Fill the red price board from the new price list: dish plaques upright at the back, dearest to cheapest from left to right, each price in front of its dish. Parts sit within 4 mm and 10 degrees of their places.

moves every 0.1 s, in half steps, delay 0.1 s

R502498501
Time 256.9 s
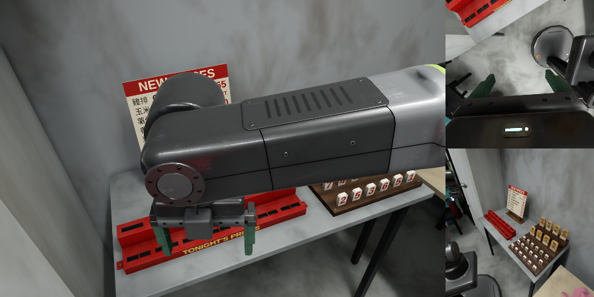C537 R489596316500600500600500497110e576510299

B505500500
B516500500
B532499500
B546499500
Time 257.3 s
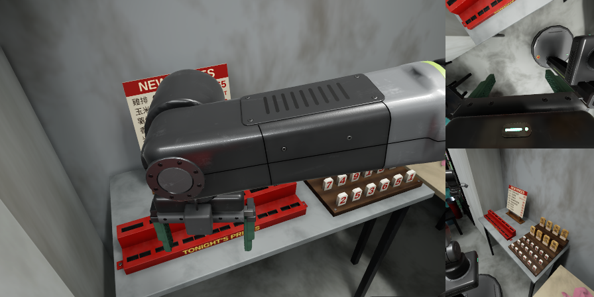C537 R490596325500600500600500497110e576510305

R505500508 B554499499
B557499499
B554499500
B546499500
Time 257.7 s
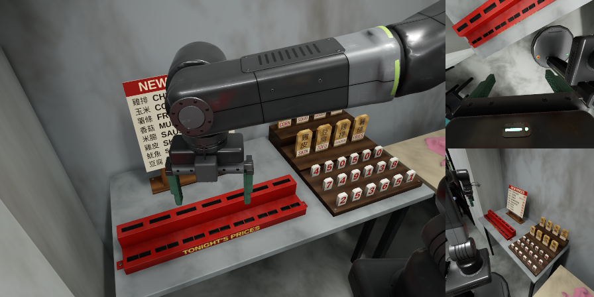C537 R491596349500600500600500497110e577510329

B534499500
B519499500
hold
hold
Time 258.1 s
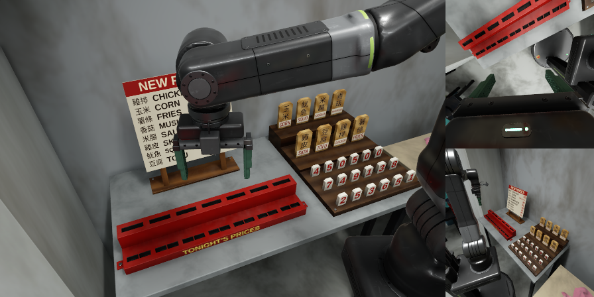C537 R492596357500600500600500497110e578509338

hold
hold
hold
hold
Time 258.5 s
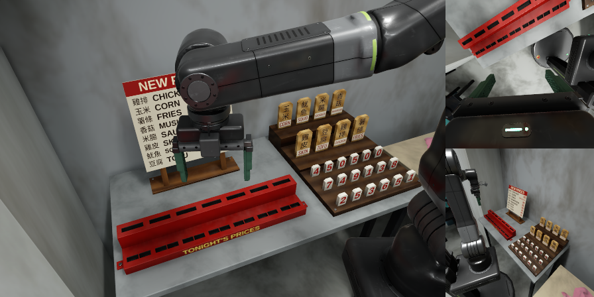C537 R492596356500600500600500497110e578510338

hold
R503500502500494500460
R508502505500488500460
R520510510500482500460
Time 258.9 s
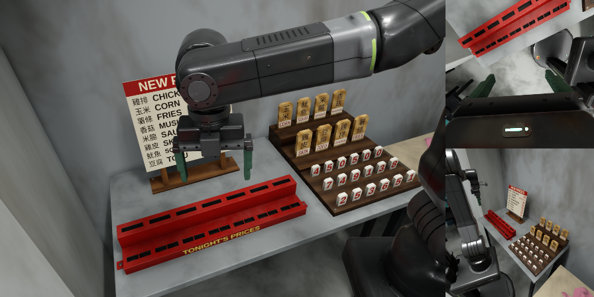C537 R492597357500600500600500503110e578509338

R532516516500476500500
R548524526500470500500
R563530536500468500460
R579534547500466500460
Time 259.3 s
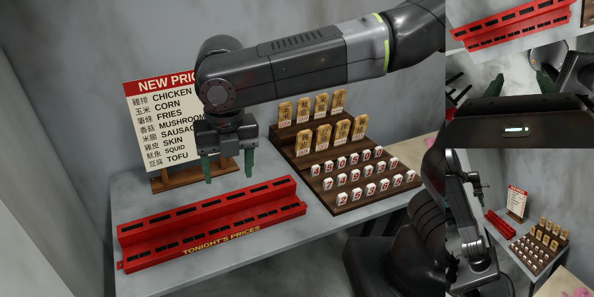C537 R503603363500600500597500525070e584508339

R589536550500466500460
R594536554500466500460
R596536555500466500481
R597536556500466500500
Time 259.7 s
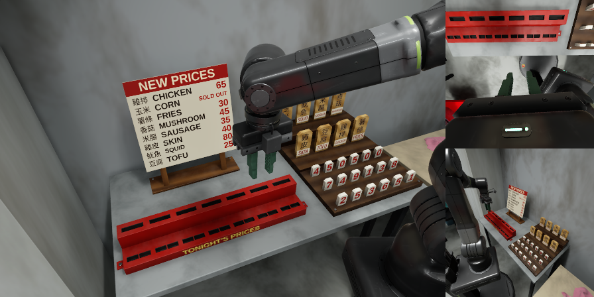C537 R520610373500600500589500546028e595507339

R598534554501468498500
R597534556501468498500
R597536556501466498500
R597536556502466501500
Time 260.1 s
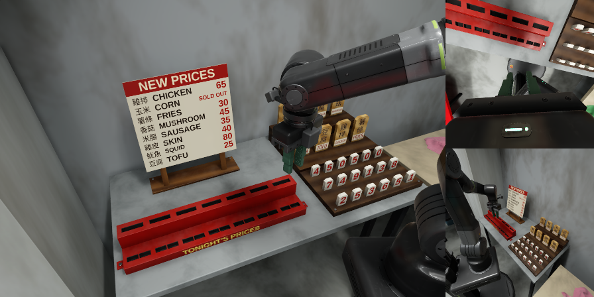C537 R541617385500600499575500566028e601507338

R596536555502466501500
R596536555501466498500
R596536557501466498500
R596536557501466498500
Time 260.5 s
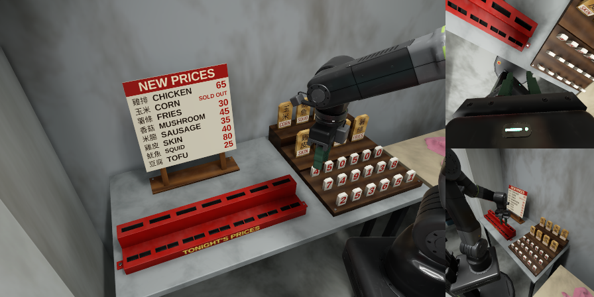C537 R564626398499600499553501584028e601507339

R596536557501466498500
R596536557501466498500
R596536557501466498500
R596536557503466499500
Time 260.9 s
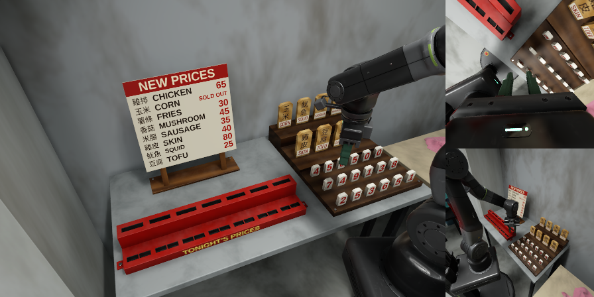C537 R582633409499600499534501594028e597507347

R596536557503466499500
R596536557502466497500
R596536557502466497500
R596536557501466498500
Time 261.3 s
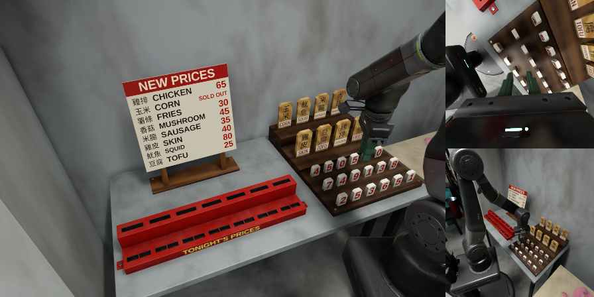C537 R604642422499600500506500600028e597510363

R598536559501466498500
R596538557501466498500
R595538556501468498500
R588536552501470498500
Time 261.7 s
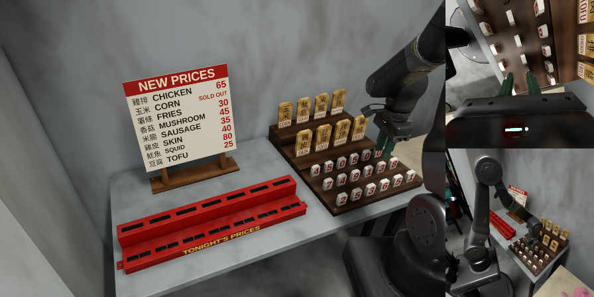C537 R622649432499600500484500599028e604516381

R578536546501472498500
R563536536501478498500
R546534528501484498500
R530526517
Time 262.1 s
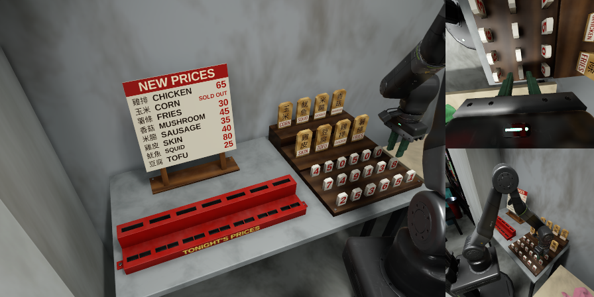C537 R637658441500600500467500594028e612523393

R513520509
R505512503
hold
R499500497
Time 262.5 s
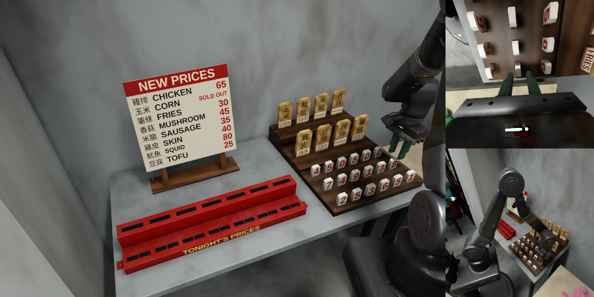C537 R638660442500600500467500594028e613525396

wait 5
R499498497
hold
hold
R499498497
hold
hold
hold
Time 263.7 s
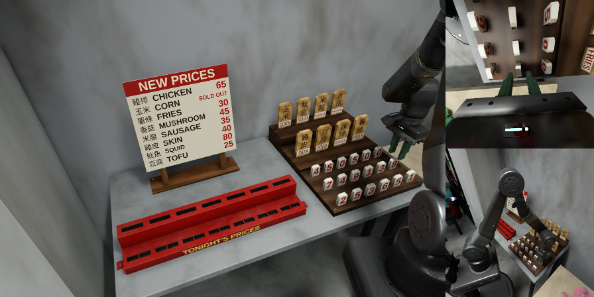C537 R638660442500600500467500594028e613524396

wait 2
R496510495
R494522491
R495532492
R498538496
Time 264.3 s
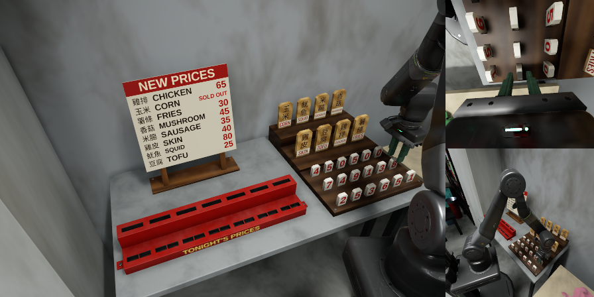C537 R637664441500600500467500594028e613526399

R498532499
R498522499
R499508497
hold
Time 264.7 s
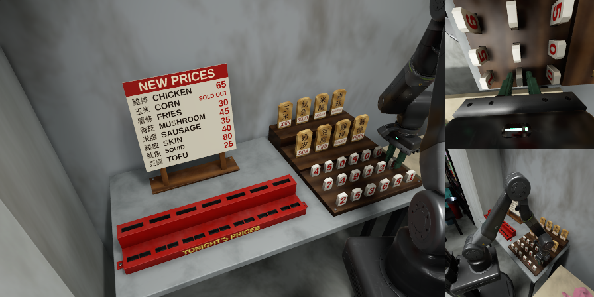C537 R637669441500600500467500594028e614529403

hold
R498500499500500500472
hold
hold
R501498498
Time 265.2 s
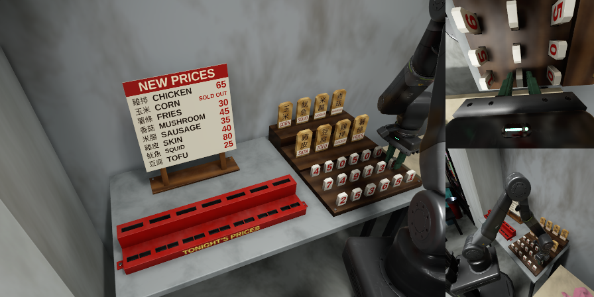C537 R637670441500600500467500594028e614530403

hold
hold
R499492497
R499484497
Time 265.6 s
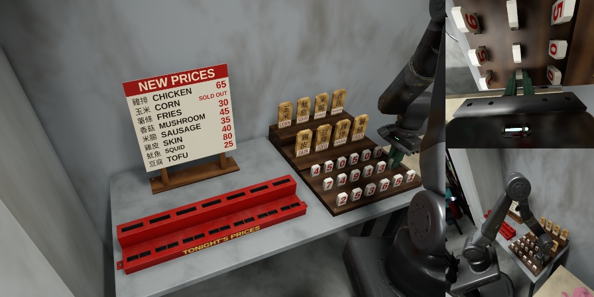C537 R637669441500600500467500594011e614529403

R499464497
R497438498
R491424496
R479426491
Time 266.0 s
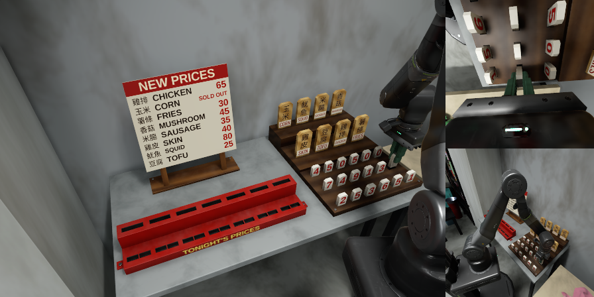C537 R636658440500600500467500595011e612523394

R464446486
R445472479
R427490472
R412496467
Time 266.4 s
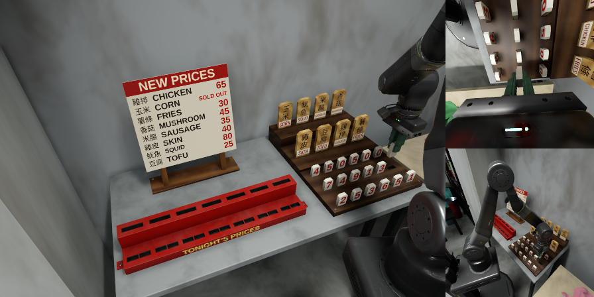C537 R625650436500600500467500595011e605518385

R402498460
R396500459
R395498460
R396498459
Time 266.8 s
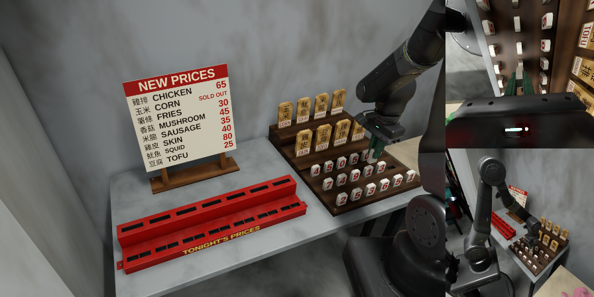C537 R607650429501600500467500594011e595515377

R396500459
R393500459
R393500459
R395498460
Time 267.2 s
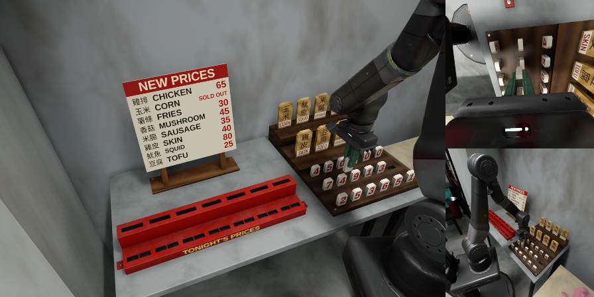C537 R581650419501600500467500594011e586513370

R395500460
R395500460
R393500459
R393498459
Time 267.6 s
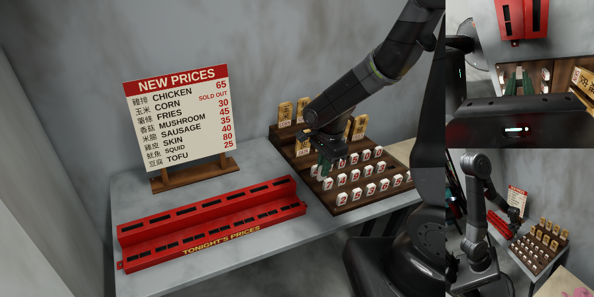C537 R562650412501600500467500594011e578513365

R395498460
R394500462
R395500460
R395500460
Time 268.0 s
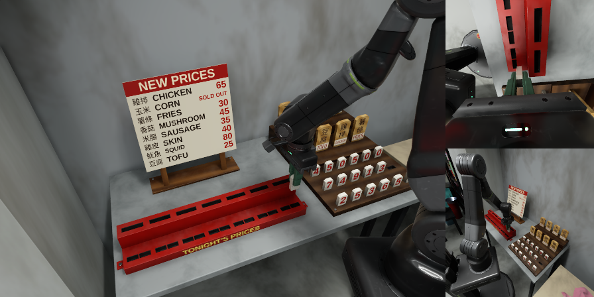C537 R536650402501600500467500594011e568515361

R394498462
R394500462
R394500462
R395500460
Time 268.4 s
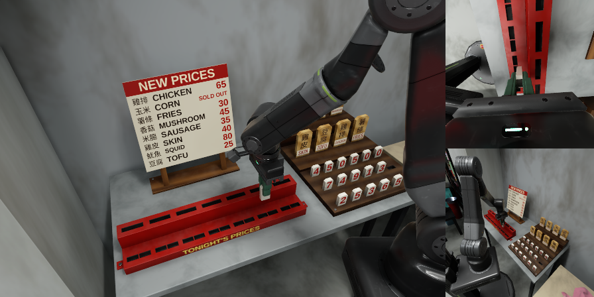C537 R516650394501600500467500594011e557519357

R395502460
R395506460
R396508462
R397510460
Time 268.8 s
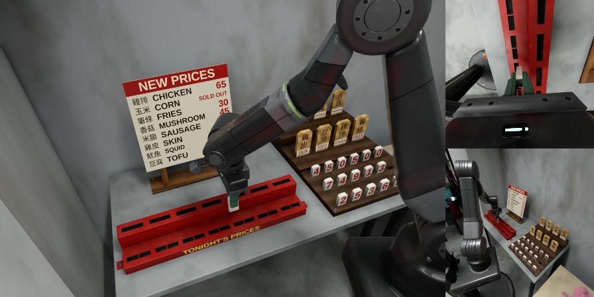C537 R493651385501600500467500594011e545525353

R397512460
R396512462
R396512462
R396512462
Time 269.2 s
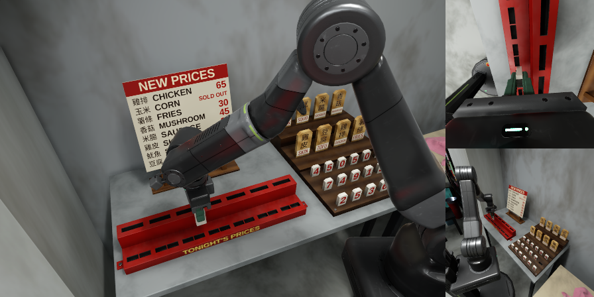C537 R468654376501600500467500595011e532534349

R397512460
R399512461
R402512463
R407512466
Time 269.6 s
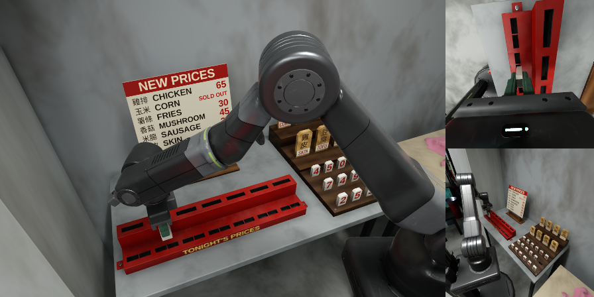C537 R446657367501600500467500594011e519546345

R423512472
R441510476
R460508484
R477508492
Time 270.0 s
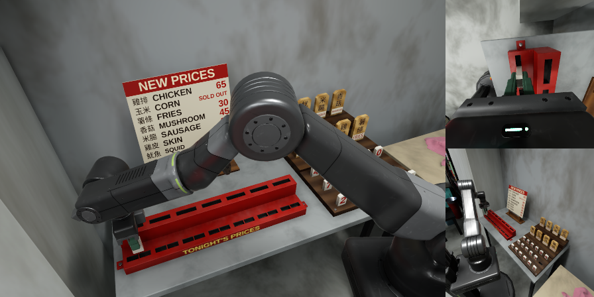C537 R433659362500600500467500594011e511556342

R489506498
hold
R500498500
hold
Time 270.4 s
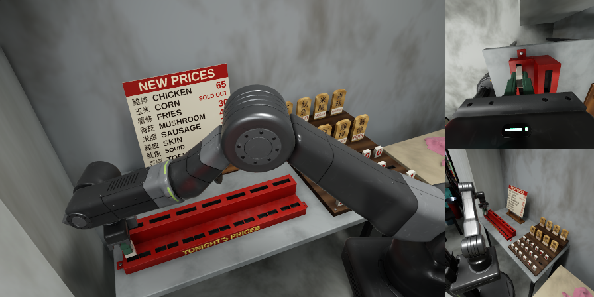C537 R430661361500600500467500594011e510558342

hold
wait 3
R505498503
hold
hold
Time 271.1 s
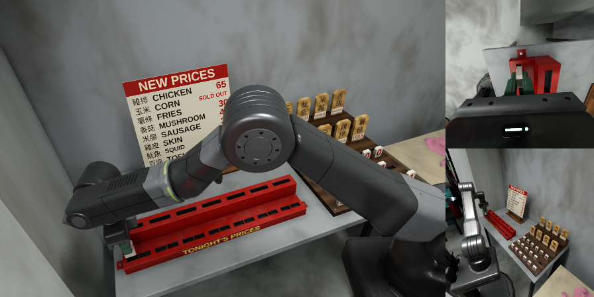C537 R431661361500600500467500594011e510558342

hold
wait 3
R503502499
R502506497
R502508497
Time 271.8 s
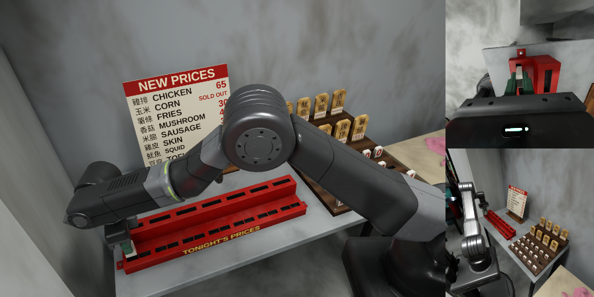C537 R431661361500600500467500594011e510558342

R501508498
R503510499
R502510501
R502508501
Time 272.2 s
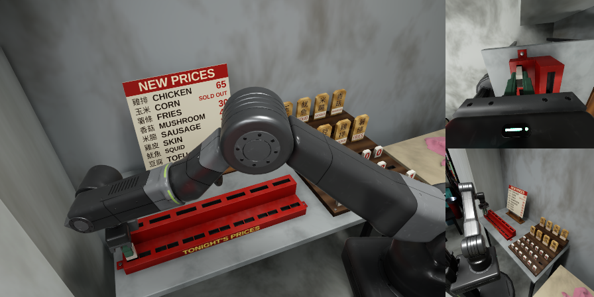C537 R431664361500600500467500594011e509559341

R502508501
R503510499
R503510499
R502508501
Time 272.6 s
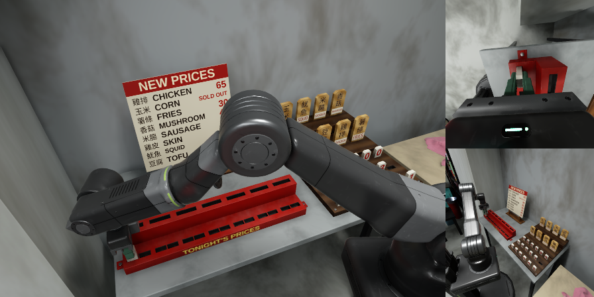C537 R431666361500600500467500594011e509560341

R502508501
R502506501500500500517
hold
hold
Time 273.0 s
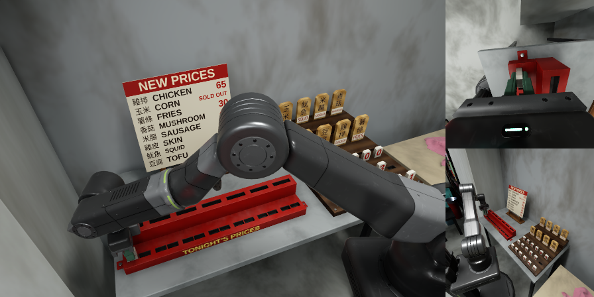C537 R431667361500600500467500594011e508561342

hold
hold
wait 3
R502490501
R502478501
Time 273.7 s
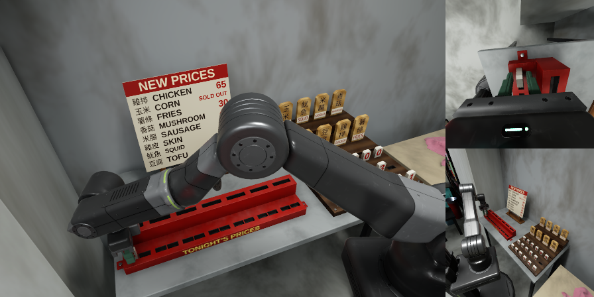C537 R431667361500600500467500594028e509561342

R506454502
R511438505
R524442511
R537460519
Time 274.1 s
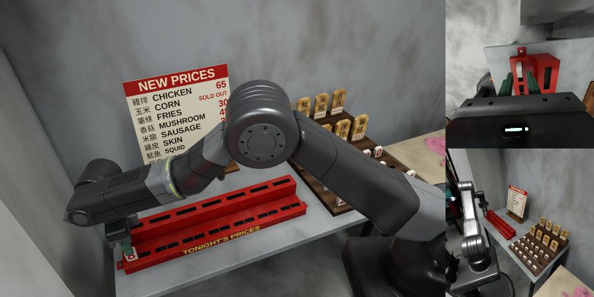C537 R434655362500600500467500594028e513554342

R555480529
R572494537
R587498542
R596498547
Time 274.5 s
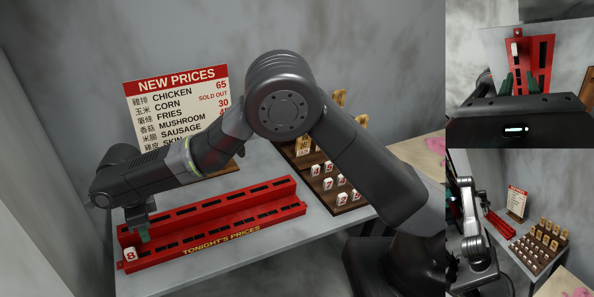C537 R450654371500600500467500594028e521544346

R600498548
R599498550
R599498550
R599500550
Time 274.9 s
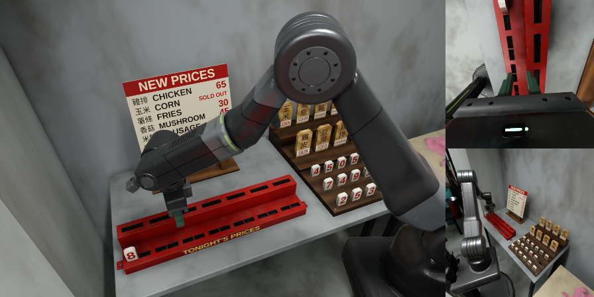C537 R468654380500600500467500594028e532534351

R600500548
R602498549
R602498549
R599498550
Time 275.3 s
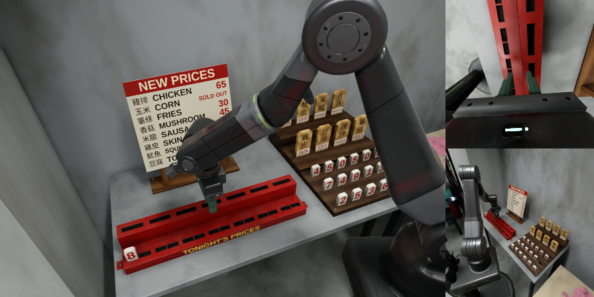C537 R492654392500600500467500594028e542527357

R599498550
R600498548
R600500548
R600500548
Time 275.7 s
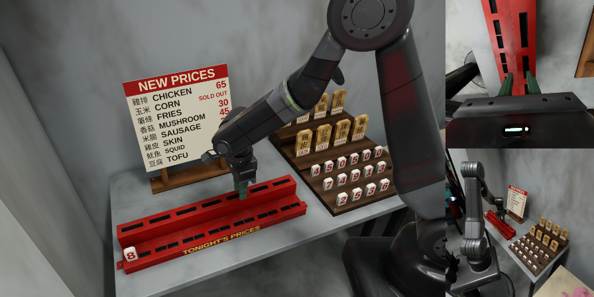C537 R513654403500600500467500594028e552522363

R599498550
R600498548
R600498548
R600500548
